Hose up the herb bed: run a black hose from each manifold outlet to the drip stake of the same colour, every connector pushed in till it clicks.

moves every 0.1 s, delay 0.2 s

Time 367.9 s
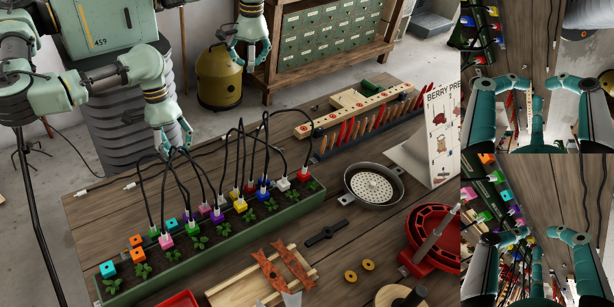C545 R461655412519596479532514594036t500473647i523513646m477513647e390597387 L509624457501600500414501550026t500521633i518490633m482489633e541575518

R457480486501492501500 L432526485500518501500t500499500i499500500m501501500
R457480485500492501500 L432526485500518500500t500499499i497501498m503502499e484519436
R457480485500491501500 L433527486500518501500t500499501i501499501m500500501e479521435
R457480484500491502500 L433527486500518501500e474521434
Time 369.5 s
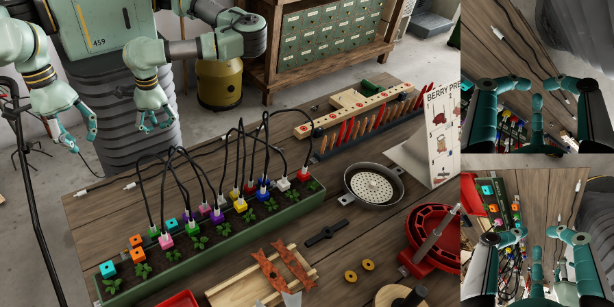C545 R410632393521597486498514599036t500473647i523513646m477513647e332583386 L445665441500600500457500590022t500519633i517490633m484491633e512598459

R472487491500494501500 L500539502
R483491495 L501524501
hold
hold
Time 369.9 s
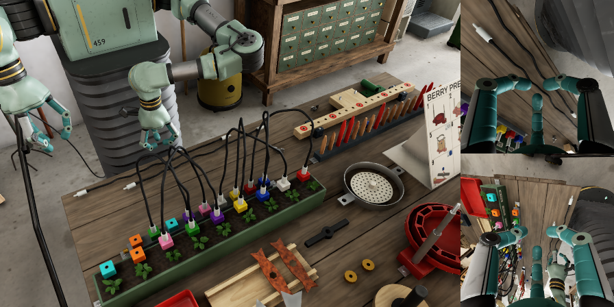C545 R399627388521597488490514599036t500473647i523513646m477513647e317581392 L445681441500600500458500591022t500519633i517490633m484491633e511612461

hold
hold
hold
hold
hold
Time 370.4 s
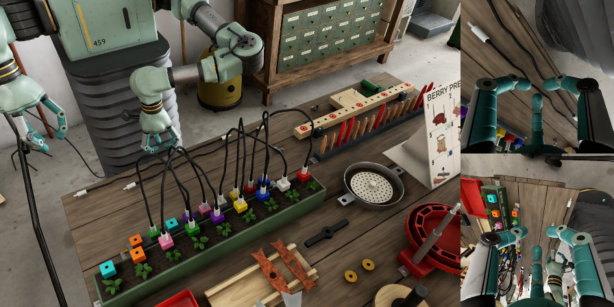C545 R398627388520597488490514598036t500473647i523513646m477513647e317581392 L445683441500600499458501591022t500519633i517490633m484491633e511612461

R501499502 L501499502
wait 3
R501498502
hold
hold
R501499502500498500500 L498503500
R500499502500496500500 L496509499500501500500
R500499502500493501500 L491518496500502500500
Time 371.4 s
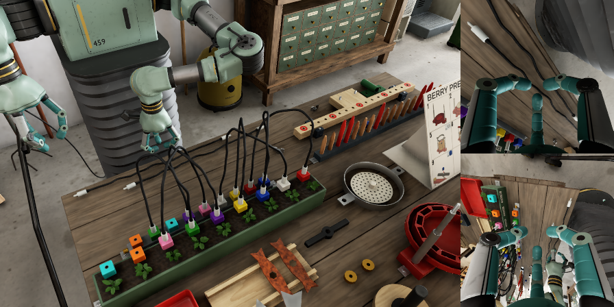C545 R398627388520597488490514598036t500473647i523513646m477513647e317581392 L445683442500600499458501591022t500519633i517490633m484491633e512612461

R500499501500490501500 L488526495501504500500
R500498501500488502500 L486530494501504500500
R501498501500486501500 L488531494500504500500
R501498501500486501500 L491527495e488522499
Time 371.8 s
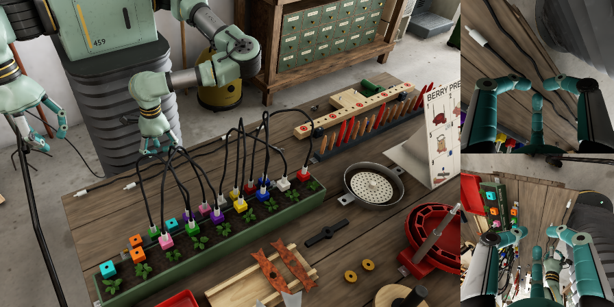C545 R398627388521597490482514597036t500473647i523513646m477513647e317581392 L443688440500600500460500592022t500519633i517490633m484491633e508617459

R501498502500488501500 L495523498
R500498502500491501500 L497520500
R500498502500494501500 L499517501
L500514501
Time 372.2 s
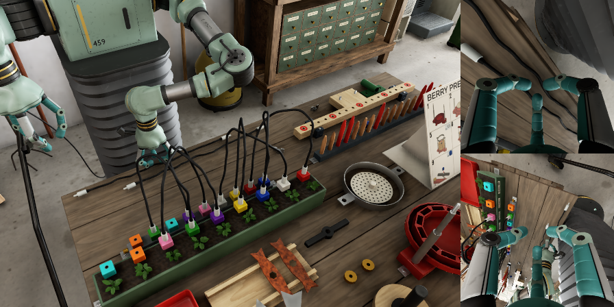C545 R399627388521598493468513594036t500473647i523513646m477513647e317581392 L440697438500600500462500593022t500519633i517490633m484491633e505623459

L500510501
hold
hold
Lt500496500i497502500m504502500
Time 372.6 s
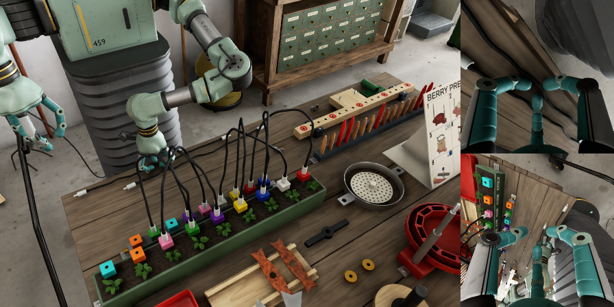C545 R398627388520598494465513593036t500473647i523513646m477513647e317581392 L439702438500600500462500593021t500519633i517490633m484491633e504625460

R501499501 Lt500495500i496503500
Lm504502500
Lt500496500i496502500m504502500
L501501502t500497501i496502501m504502501
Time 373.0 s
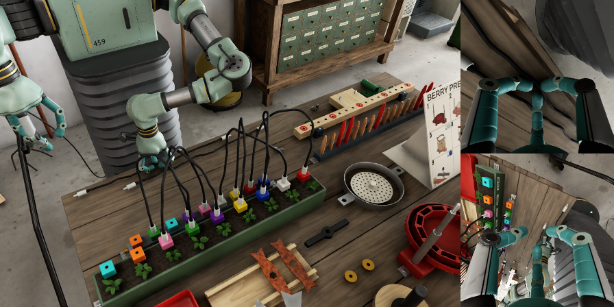C545 R398627388520598494465513593036t500473647i523513646m477513647e317581392 L439702438500600500462500593014t500515632i514492632m487493632e504625460

Lt500496501
Lt500496500i496503500m504503500
Lt500495500i495503500m505503500
Lt500500499
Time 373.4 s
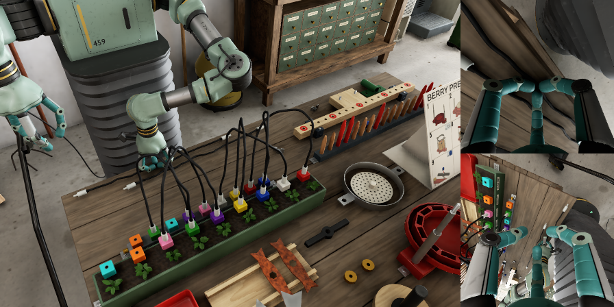C545 R398627388520598494465513593036t500473647i523513646m477513647e317581392 L439701438500600500462500593007t500511633i510494633m490494634e504625460

Lt500498498i498502498m502502498
Lt500495496i494504495m506504495
Lt500491495i492505493m509505493
Lt500491495i491506493m510506493
hold
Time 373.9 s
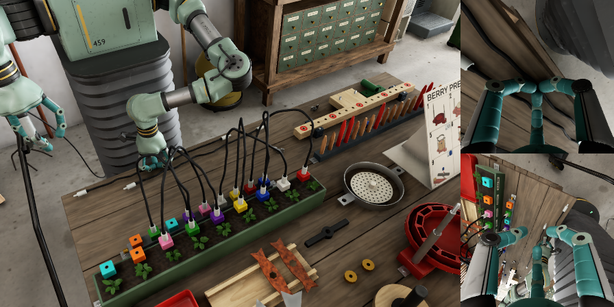C545 R398627388520598494465513593036t500473647i523513646m477513647e318581392 L439702438500600500462500593004t500512632i507495631m492494632e504625460

hold
hold
R500499501500498500500 L501498501
R500499501500495501500 L501494501
R500499501500491501500 L501487501
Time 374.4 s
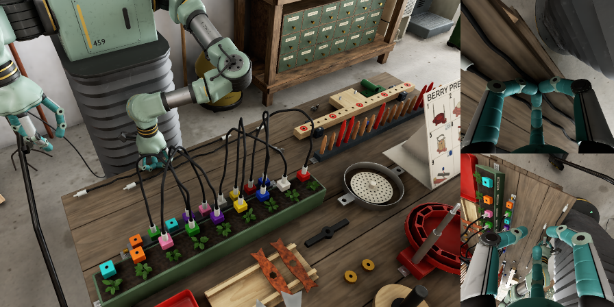C545 R398627388520598494465513593036t500473647i523513646m477513647e318581392 L439702438500600500462500593003t500511632i506495631m492494632e504625460

R500498501500487502500 L501478500
R501498502500485502500 L503465497
R501498502500484502500 L505455494
R501499502500484502500 L506446491e508464494
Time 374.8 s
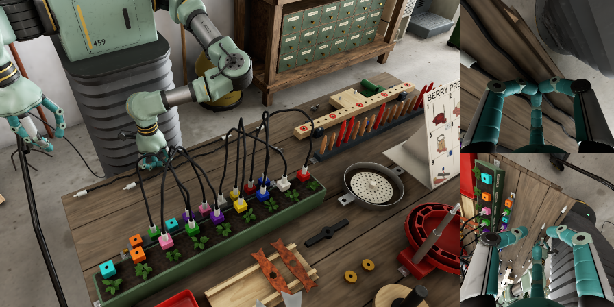C545 R398627388519598496456512589036t500473647i523513646m477513647e318580392 L440698438500600500462500593003t500511633i506495631m493494633e505622459

R501499501500484502500 L507442489e508462495
R500499501500485501500 L507439488
R500498501500486501500 L507439488
R500498502500490501500 L507438488
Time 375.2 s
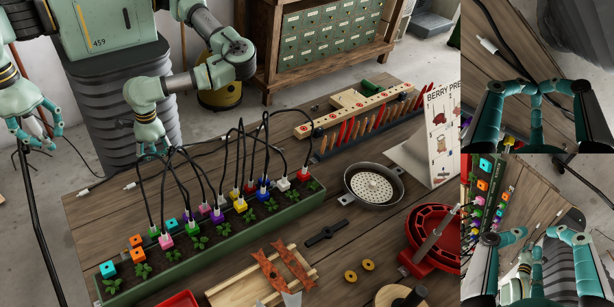C545 R399627388518598499441511580036t500473647i523513646m477513647e319580392 L441682435500600500462500593003t500511633i506495631m493494633e507610457

R500498502500493501500 L507439489
L508438489
R501499501500498500500 L508439488e504461502
R501499501500495501500 L509439487500498502500e505464505
